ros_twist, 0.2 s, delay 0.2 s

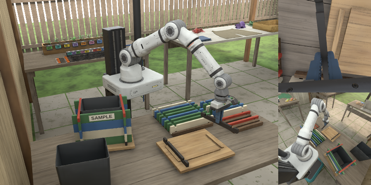R 679 162 142, 0 0 -100, 6 -100 0, 11. Base. Camera 1488 -856 880, -77 49 -41, 55 83 -3

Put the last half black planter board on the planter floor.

twist: {linear: {x: 0.016, y: -0.075, z: 0.004}, angular: {x: 0.02, y: 0.02, z: -0.36}}
gripper: {position: 0.000}
cmd_vel: {linear: {x: 0.000, y: 0.000}, angular: {z: 0.00}}
